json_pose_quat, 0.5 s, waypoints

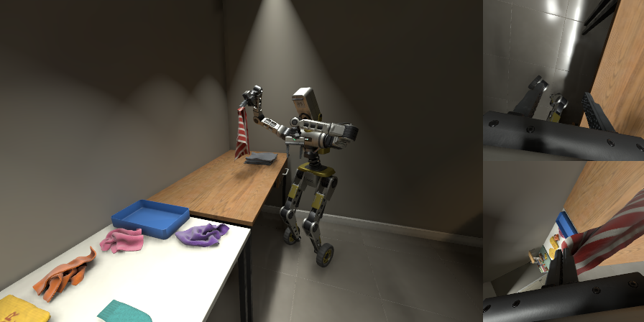R 432 -358 1376, 82 0 -57, -57 0 -82, 2. L 412 137 1082, 8 4 -100, 51 -86 0, 66. Base. Camera 1402 895 1430, -58 -76 -29, -79 61 -3
{"right": {"position": [0.432, -0.358, 1.376], "rotation": [0.327, -0.628, 0.627, -0.325], "gripper": 0.002}, "left": {"position": [0.412, 0.137, 1.082], "rotation": [0.009, -0.963, -0.267, -0.042], "gripper": 0.066}, "base": [0.000, 0.000, 0.000]}

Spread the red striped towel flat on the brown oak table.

{"right": {"position": [0.431, -0.359, 1.377], "rotation": [0.328, -0.628, 0.626, -0.326]}, "left": {"rotation": [0.010, -0.963, -0.267, -0.042]}, "base": [0.009, 0.002, 0.242]}
